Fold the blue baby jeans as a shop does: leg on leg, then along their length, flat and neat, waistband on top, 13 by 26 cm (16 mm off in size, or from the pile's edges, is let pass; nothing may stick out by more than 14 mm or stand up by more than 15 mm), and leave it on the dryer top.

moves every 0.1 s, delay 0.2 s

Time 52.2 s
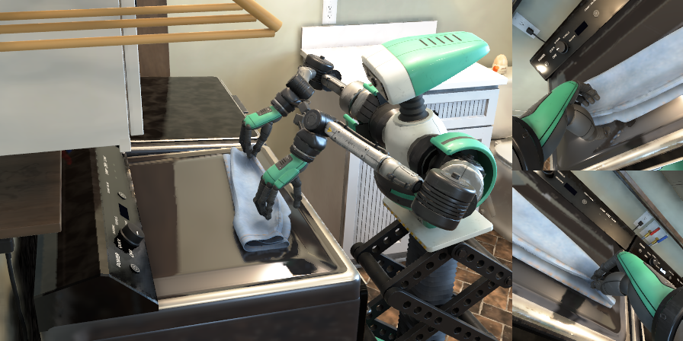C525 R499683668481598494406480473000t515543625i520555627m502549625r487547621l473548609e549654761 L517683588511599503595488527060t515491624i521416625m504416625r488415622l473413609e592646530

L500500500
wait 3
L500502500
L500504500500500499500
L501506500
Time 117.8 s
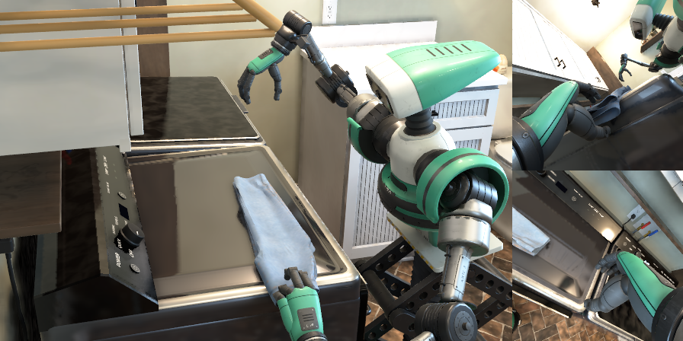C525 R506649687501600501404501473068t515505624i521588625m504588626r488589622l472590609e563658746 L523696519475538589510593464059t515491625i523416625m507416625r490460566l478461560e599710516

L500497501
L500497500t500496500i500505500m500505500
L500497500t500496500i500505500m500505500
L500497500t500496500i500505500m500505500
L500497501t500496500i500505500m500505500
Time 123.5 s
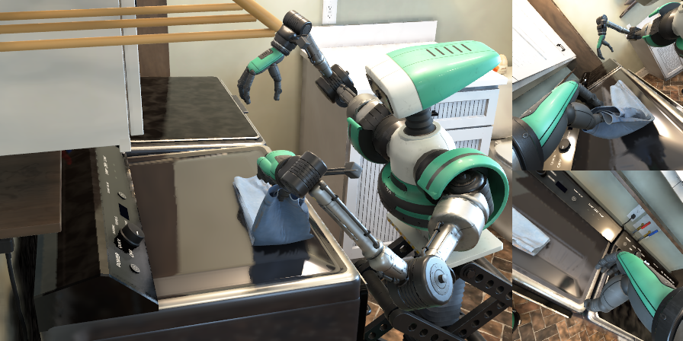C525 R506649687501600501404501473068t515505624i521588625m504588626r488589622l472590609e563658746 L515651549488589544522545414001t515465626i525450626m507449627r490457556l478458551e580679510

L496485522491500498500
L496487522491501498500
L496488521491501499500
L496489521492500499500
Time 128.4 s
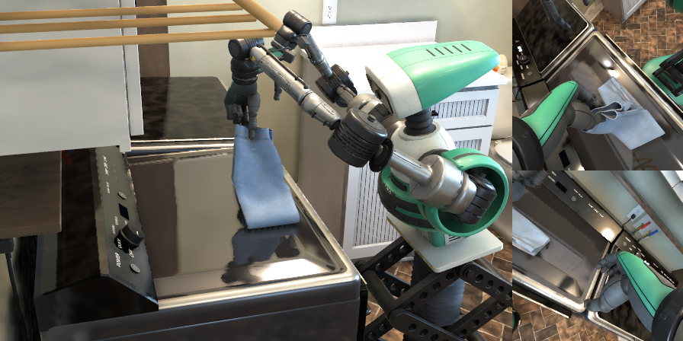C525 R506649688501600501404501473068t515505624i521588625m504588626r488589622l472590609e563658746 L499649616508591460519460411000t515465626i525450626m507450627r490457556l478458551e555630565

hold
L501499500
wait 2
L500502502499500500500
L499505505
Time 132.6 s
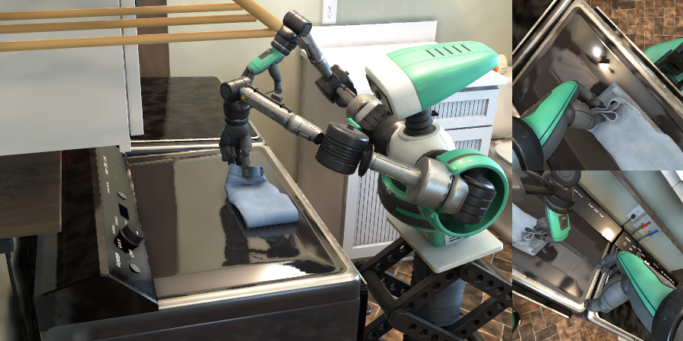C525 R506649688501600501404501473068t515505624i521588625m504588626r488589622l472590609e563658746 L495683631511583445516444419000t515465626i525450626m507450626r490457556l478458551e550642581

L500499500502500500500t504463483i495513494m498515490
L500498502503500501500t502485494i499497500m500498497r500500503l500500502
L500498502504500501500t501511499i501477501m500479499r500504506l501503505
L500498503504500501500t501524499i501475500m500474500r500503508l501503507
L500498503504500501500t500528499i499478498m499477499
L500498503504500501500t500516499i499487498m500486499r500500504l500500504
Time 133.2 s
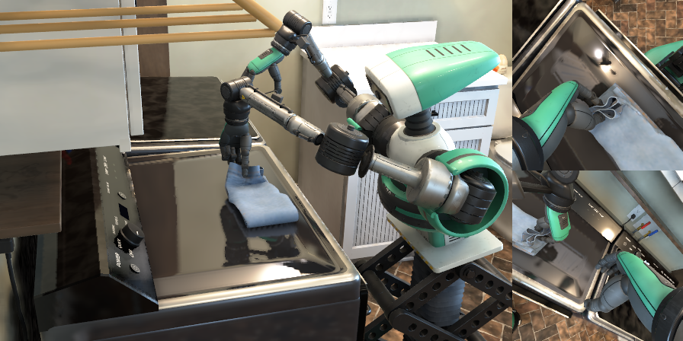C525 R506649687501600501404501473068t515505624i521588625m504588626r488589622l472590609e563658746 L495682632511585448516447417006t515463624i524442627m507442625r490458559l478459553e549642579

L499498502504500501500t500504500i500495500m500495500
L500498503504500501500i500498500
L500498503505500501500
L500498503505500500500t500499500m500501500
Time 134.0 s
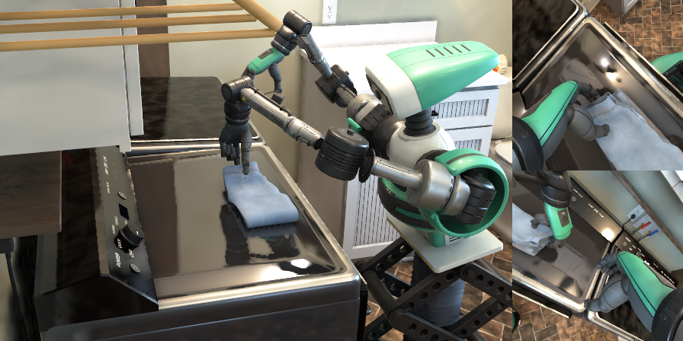C525 R506649687501600501404501473068t515505624i521588625m504588626r488589622l472590609e563658746 L494681635509590458517457411052t515487624i524419625m506419625r490460566l478461560e549643575

L500498503504500501500
L500498503504500501500
L500498503504500501500
L500498502504500501500
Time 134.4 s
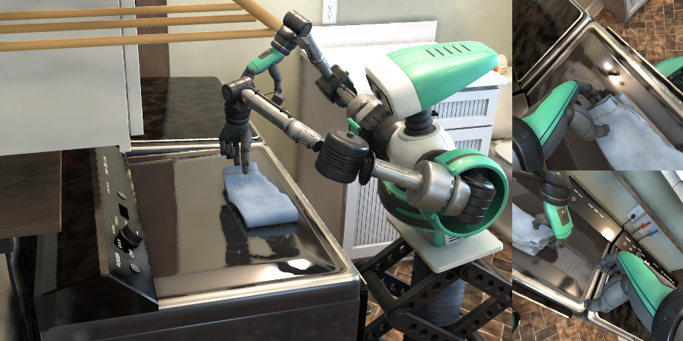C525 R506649688501600501404501473068t515505624i521588625m504588626r488589622l472590609e563658746 L494681636507593463518462409052t515487624i524419625m506420625r490460566l478461560e549643573

L499499503505500501500
L499499504505500500500
L499499505506500500500e500501495
L500499506506500501500e500499494
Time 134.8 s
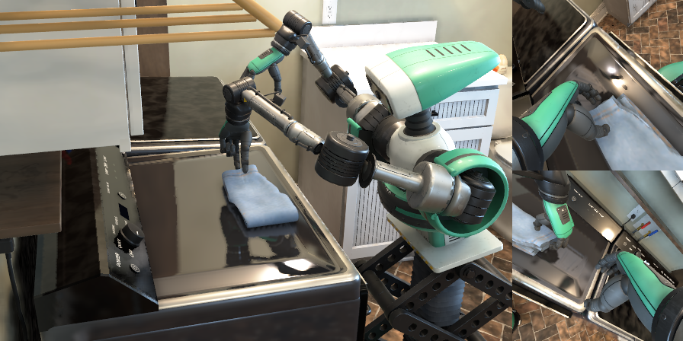C525 R506649688501600501404501473068t515505624i521588625m504588626r488589622l472590609e563658746 L494680637506595469519468407052t515487624i524419625m506420625r490460566l478461560e548644570

L500499505505500502500
L500500505505500501500
L498499505505499501500
L499499505505499501500
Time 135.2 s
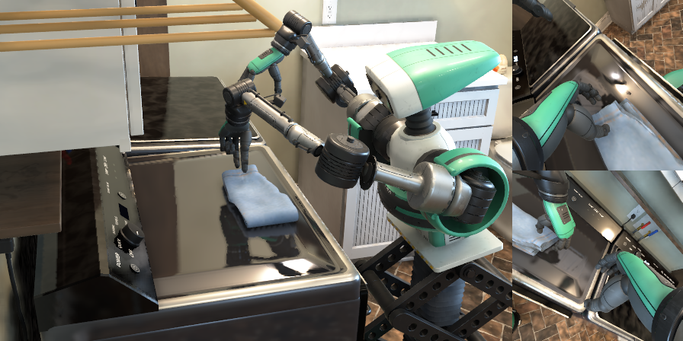C525 R506650688501600501404502473068t515505624i521588625m504588626r488589622l472590609e563658746 L493680640504597476519475405052t515487624i524419625m506420625r490460566l478461560e548644568

L499499505506500501500
L500499505506500501500e500500494
L499500505506500501500e500499495
L499499505505500501500e501497496
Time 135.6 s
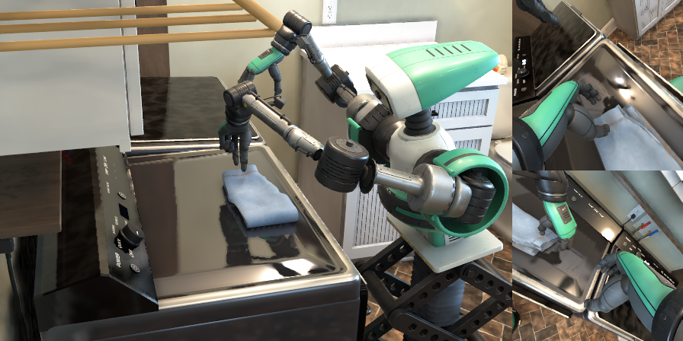C525 R506649688501600501404501473068t515505624i521588625m504588626r488589622l472590609e563658746 L493680642503598483520483404052t515487624i524419625m506420625r490460566l478461560e548646566

L500498504504500500500
L500494503503499501500
L500491502503498501500
L500489501503498501500
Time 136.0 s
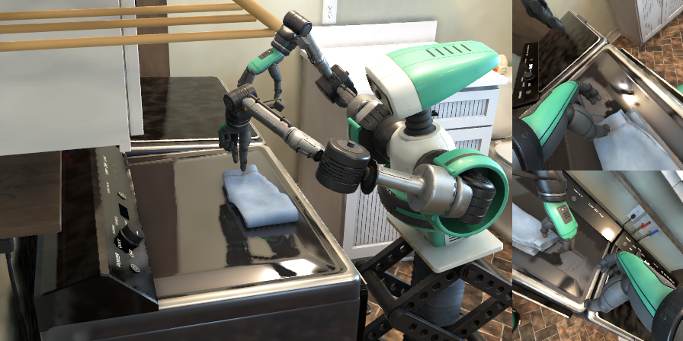C525 R506649688501600501404502473068t515505624i521588625m504588626r488589622l472590609e563658746 L492680645502600490520490402052t515487624i524419625m506420625r490460566l478461560e548645564

L501487500504498501500
L501485500504498501500
L502482499504498501500
L502480498504498501500
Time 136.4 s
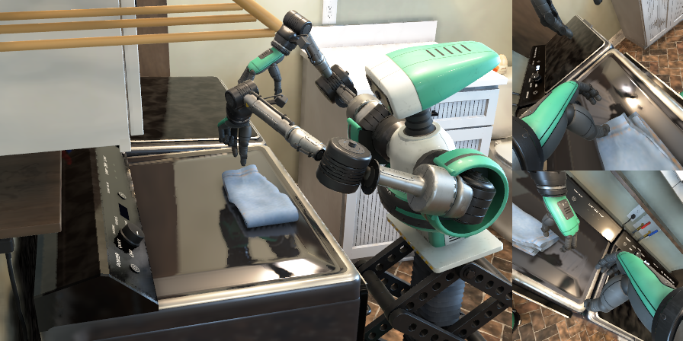C525 R506649688501600501404501473068t515505624i521588625m504588626r488589622l472590609e563658746 L492676645501600494522494403052t515487624i524419625m506420625r490460566l478461560e549644563

L502480496504498501500
L502480496503498500500e504492495
L503481495503498500500e504491494
L503483496e504493495
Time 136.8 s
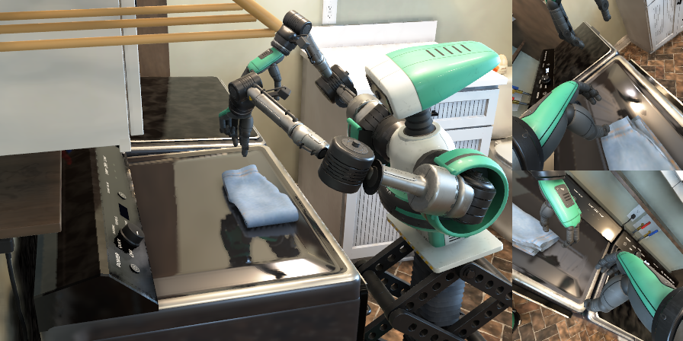C525 R506649688501600501404501473068t515505624i521588625m504588626r488589622l472590609e563658746 L493669645499600500525500403052t515487624i524419625m506420625r490460566l478461560e550642560

L502492497501499500500e502498496
Le501498499
L500500500
hold
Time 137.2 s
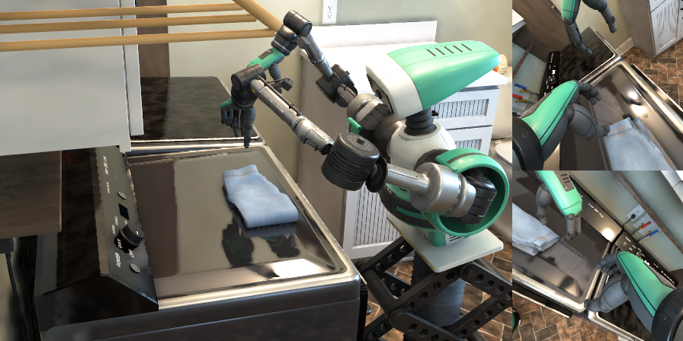C525 R506649688501600501404501473068t515505624i521588625m504588626r488589622l472590609e563658746 L494662643499600503527503404052t515487624i524419625m506420625r490460566l478461560e551640558

hold
hold
L501500498502497501500
L503501495503494502500
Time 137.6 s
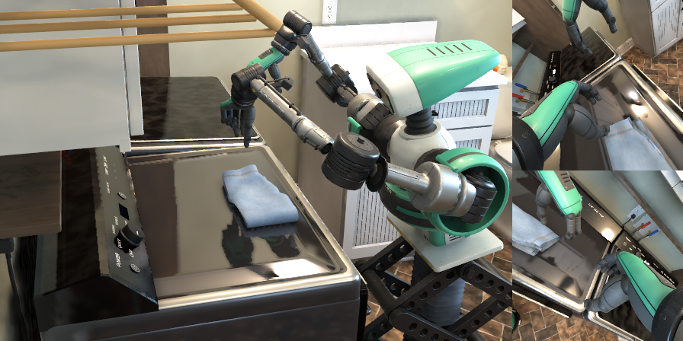C525 R506649688501600501404501473068t515505624i521588625m504588626r488589622l472590609e563658746 L494662643499600503527503404052t515487624i524419625m506420625r490460566l478461560e551639558

L506502492504492503500
L507503492505491503500
L508503492505490504500
L508504491505489504500
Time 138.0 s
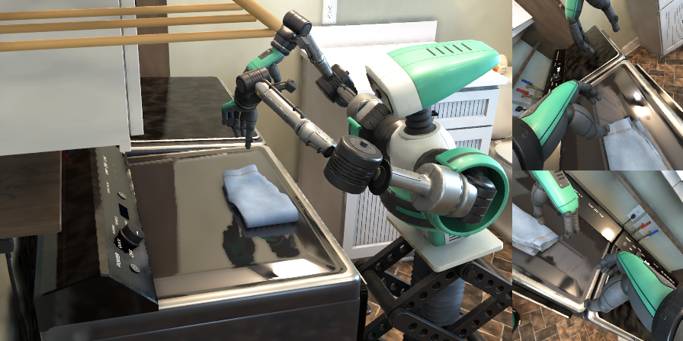C525 R506649688501600501404501473068t515505624i521588625m504588626r488589622l472590609e563658746 L495663642496600506534507406052t515487624i524419625m506420625r490460566l478461560e552639553

L508504490506488504500e515492473
L509505490507487504500e517491473
L509506490507486504500
L510507491506486504500
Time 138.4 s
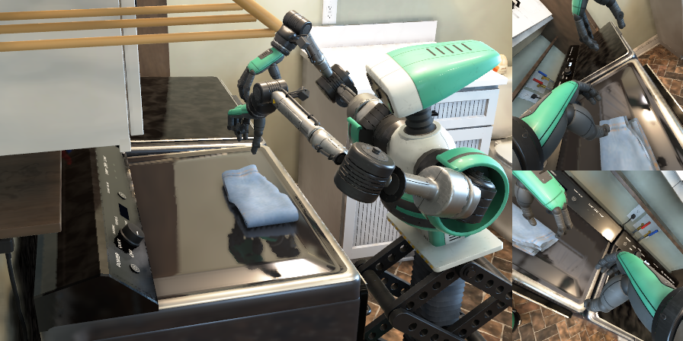C525 R506649688501600501404501473068t515505624i521588625m504588626r488589622l472590609e563658746 L497664639489599513547516413052t515487624i524419625m506420625r490460566l478461560e557638542

L510507491506487505500
L510507491506487505500
L509508491506487504500
L508508492506488503500
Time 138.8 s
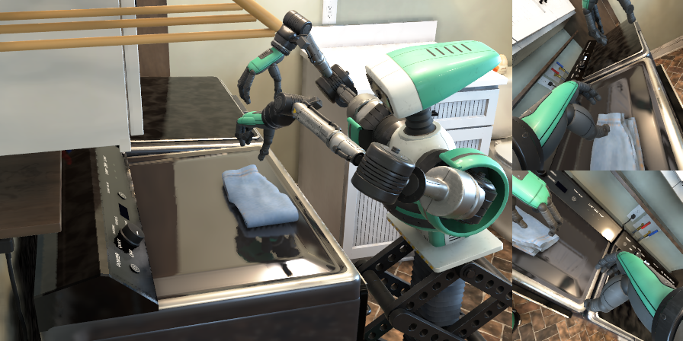C525 R506649687501600501404501473068t515505624i521588625m504588626r488589622l472590609e563658746 L501667635479596519561527426052t515487624i524419625m506420625r490460566l478461560e564634533

L508508493506489503500
L507507494505490503500
L506506495504491503500
L505505496503493502500e503500497
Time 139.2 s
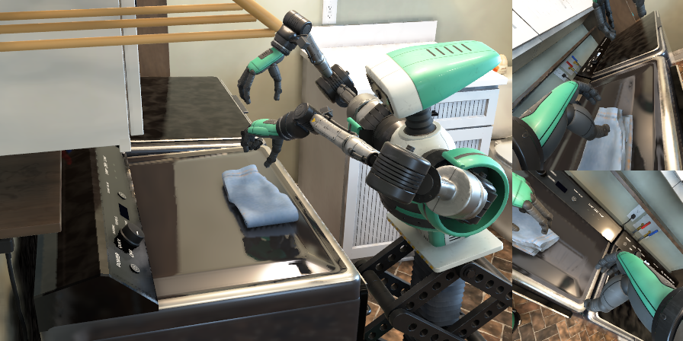C525 R506649687501600501404501473068t515505624i521588625m504588626r488589622l472590609e563658746 L504670632471593523570537439052t515487624i524419625m506420625r490460566l478461560e569632528

L504504498502495501500
L502501499
hold
hold
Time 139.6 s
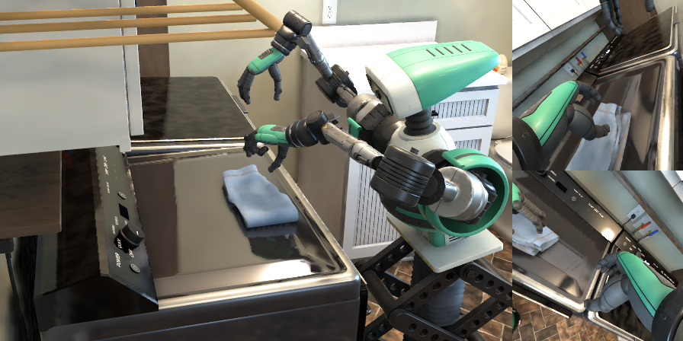C525 R506649687501600501404502473068t515505624i521588625m504588626r488589622l472590609e563658746 L506672630465591524575542449052t515487624i524419625m506420625r490460566l478461560e571632526

hold
Lt504498500i500497500m500499500
Lt530482498i501484499m500488502r500500505l501500501
Lt550460486i502463492m500462499r499491535l500500516
Lt548440468i503449478m499442487r494449554l493478540
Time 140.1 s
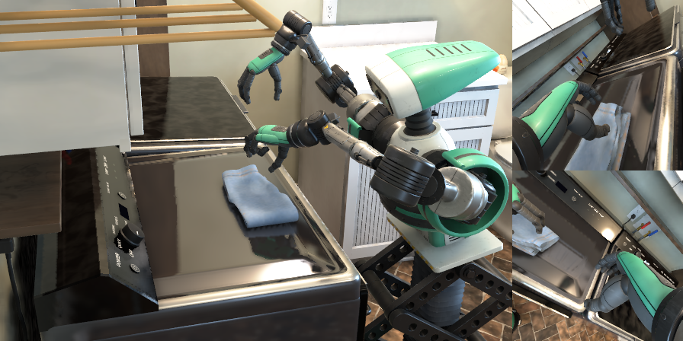C525 R506649687501600501404501473068t515505624i521588625m504588626r488589622l472590609e563658746 L506672630465591524575542449052t516487624i524419625m506420625r490460566l478461560e571632526

Lt519432456i502459477m498446477r493405531l483437536
Lt487444461i500479485m498467479r494412500l482423511
Lt481469479i500490491r498450482l487441486
Lt489490495i500494494m500494494r500486490l497477487
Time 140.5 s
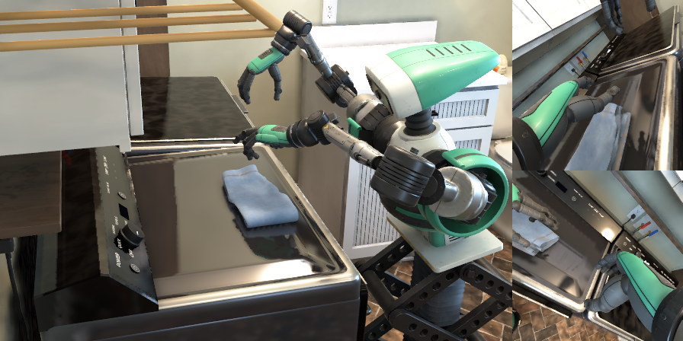C525 R506649687501600501404501473068t515505624i521588625m504588626r488589622l472590609e563658746 L506672630465591524575542449047t575427595i527368607m506362615r485411622l472438601e571632526

Lt496498500m500497497r500491492l500492493
L503501500r499493493l500496496
L507503501t498499499
L512505502
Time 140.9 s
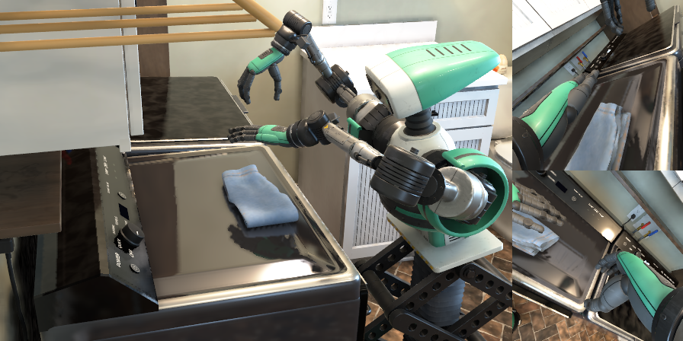C525 R506649687501600501404501473068t515505624i521588625m504588626r488589622l472590609e563658746 L506672630465591523575542449030t557397575i527357597m505347602r483360603l460381589e571632526

L514506502
L515507502
L515508502
L515510502
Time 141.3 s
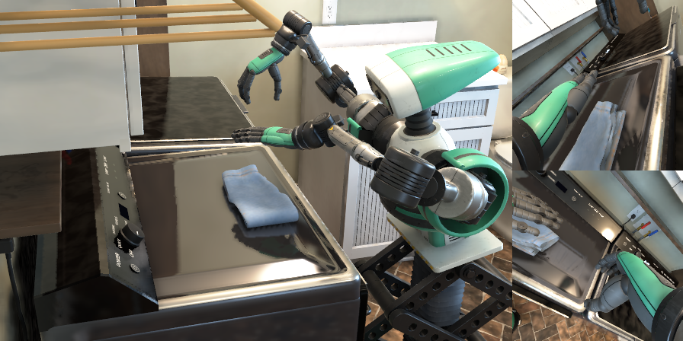C525 R506649687501600501404501473068t515505624i521588625m504588626r488589622l472590609e563658746 L510674631465591524575542449029t555396574i527356597m505346602r482355597l460377586e571633526

L514510502
L512511502e499501500
L511511502
L510513501
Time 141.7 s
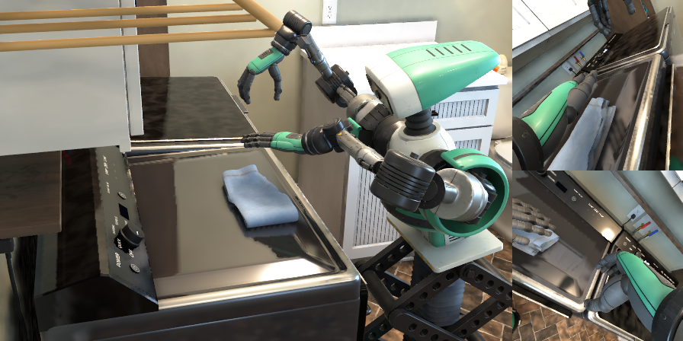C525 R506649687501600501404501473068t515505624i521588625m504588626r488589622l472590609e563658746 L516678632465591524575542449029t555396574i527356597m505346602r482355597l460377585e571634525

L508514501
L507514501
L505514501
L504514501
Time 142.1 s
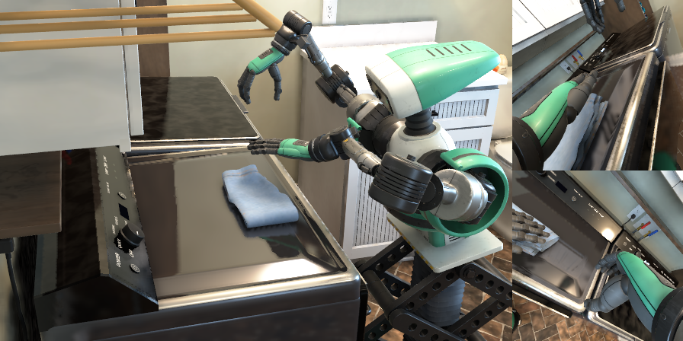C525 R506649688501600501404501473068t515505624i521588625m504588626r488589622l472590609e563658746 L520683633465591524575542449029t555396574i527356597m505346602r482355597l460377585e570636525

L503515501
L502514500e496506500
L501514499e496508500
L501513500e496507499
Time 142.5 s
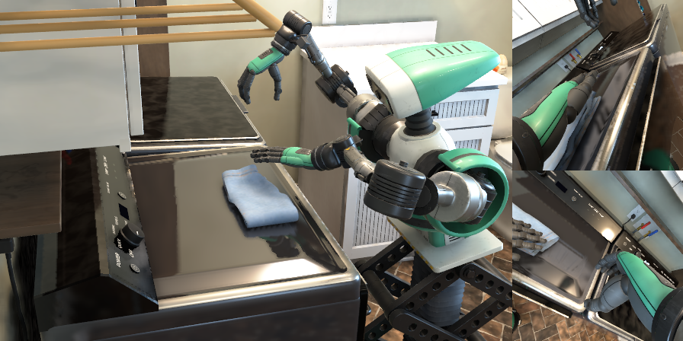C525 R506649688501600501404501473068t515505624i521588625m504588626r488589622l472590609e563658746 L521689633465591524575542449029t555396574i527356597m505346602r482355597l460377585e567639525

L501514500e495509501
L500511500e496506501
L501512500e497507500
L501508500
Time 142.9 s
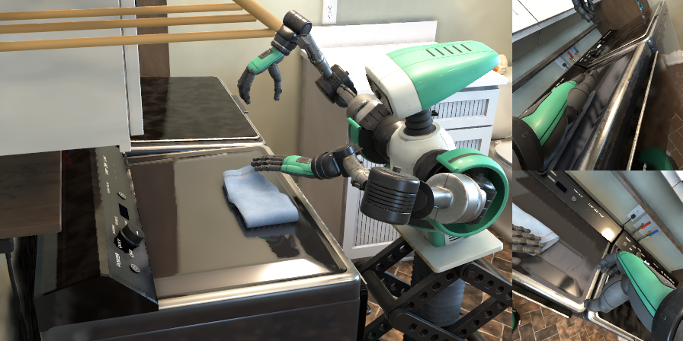C525 R506649687501600501404501473068t515505624i521588625m504588626r488589622l472590609e563658746 L522694633465591524575542449029t555396574i527356597m505346602r482355597l460377585e566642526

L500503500
L500501500
hold
hold
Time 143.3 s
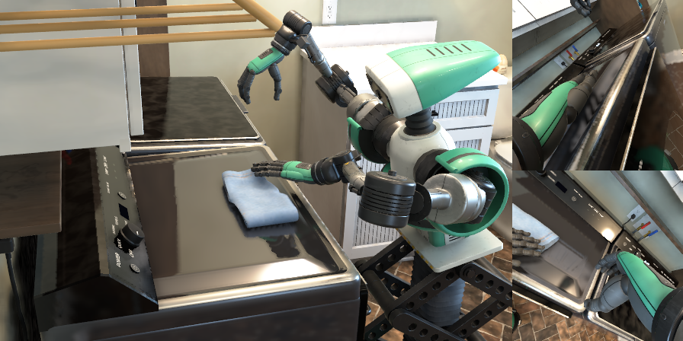C525 R506649687501600501404501473068t515505624i521588625m504588626r488589622l472590609e563658746 L522698633465591524575542449029t555396574i527356597m505346602r482355597l460377585e565644526

L500500500
L501504500
L501509500
L501511500
L500510500
L500509499
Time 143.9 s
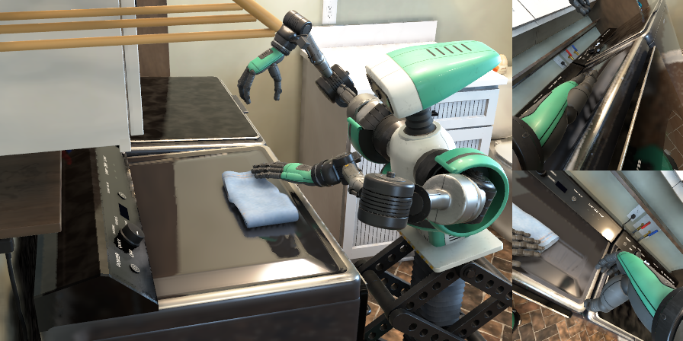C525 R506649688501600501404501473068t515505624i521588625m504588626r488589622l472590609e563658746 L522699633465591524575542449029t555396574i527356597m505346602r482355597l460377585e564646526

L500508499
L500506499501500500500
L500505500r500502501
L500504500r500502502
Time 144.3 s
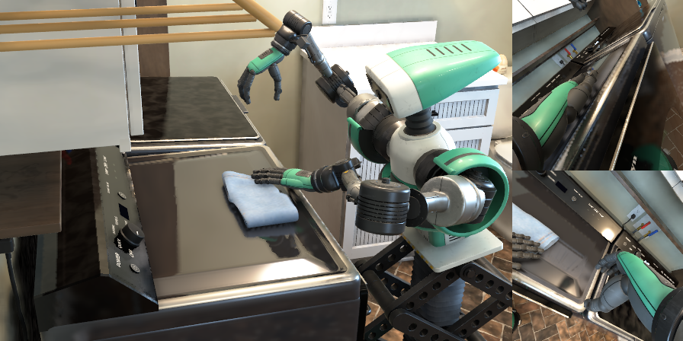C525 R506649688501600501404501473068t515505624i521588625m504588626r488589622l472590609e563658746 L522703633465591524575542449030t555396574i527356597m505346601r482354596l460377585e563649526

L500504500m499501501r500503503
L500504500
L501505500m499502502r501504505
hold
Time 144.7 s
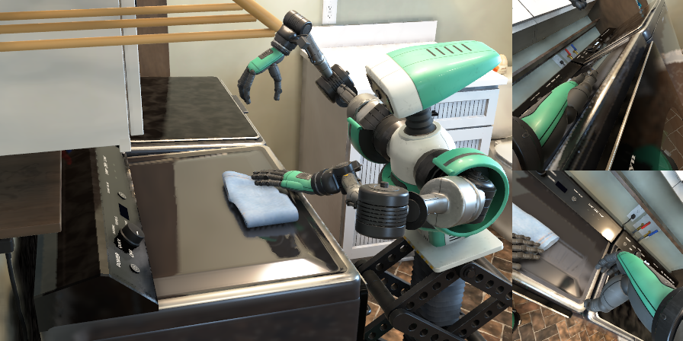C525 R506649688501600501404501473068t515505624i521588625m504588626r488589622l472590609e563658746 L522704633464590525574544449030t555396574i527356597m505346601r482353595l460377585e563651525

L501505500r501505506
L500505500m500503503r501506507
L500506499
Lr501507508
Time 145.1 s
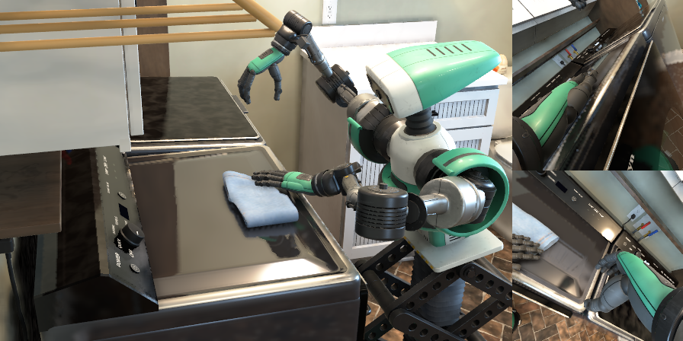C525 R506649687501600501404501473068t515505624i521588625m504588626r488589622l472590609e563658746 L522705633463590525574544449030t555396574i527356597m504346601r482353594l460376584e563651526

L501505500m500503504l500502502
L501505500499500497500m499503504r500508509
Lr500509509
Lm499504505r501509510
L501502500r501509510l500502502
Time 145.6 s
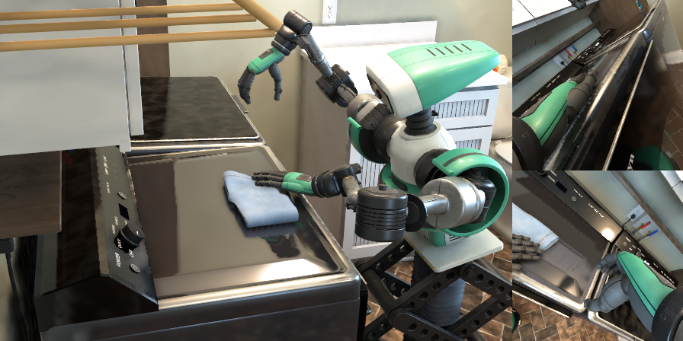C525 R506649688501600501404501473068t515505624i521588625m504588626r488589622l472590609e563658746 L522705633462589524574545449030t555396574i527356597m504346601r482353595l460377584e563652525

L501498500m500504505r501509510
L501493500499501496500r501509510l500502502
L501488499m500503503
L501484499500502497500r501507507l500500501
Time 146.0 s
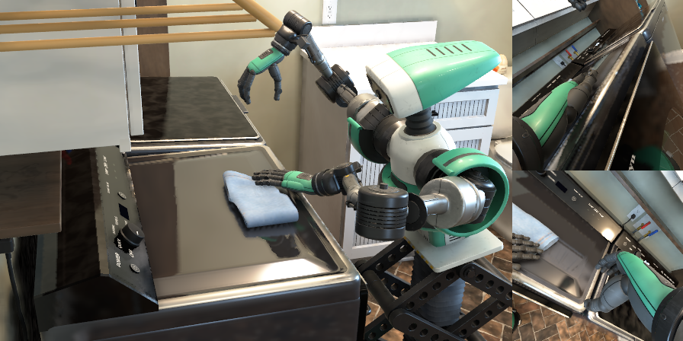C525 R506649688501600501404501473068t515505624i521588625m504588626r488589622l472590609e563658746 L522704633463590524574544449029t555396574i527356597m504347603r482355598l460378586e563651525

L501482499500502498500m500500499l500499499e508483498
L501480499m500497497r500501501l500499499
L502479499500502499500m500497497r500498498
L502479499500502499500m500498498r500494494
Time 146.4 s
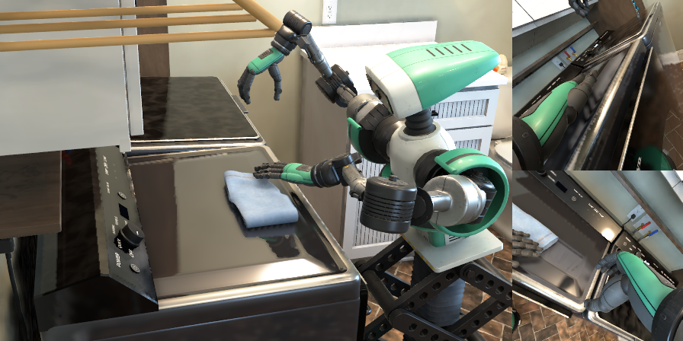C525 R506649687501600501404501473068t515505624i521588625m504588626r488589622l472590609e563658746 L522698633466591525574542447028t555396574i527356597m504350605r483362605l460378586e565646524

L502480498499502499500r500494494
L503480498r500496495
L503481498500502499500e511486497
L504483498e511488495
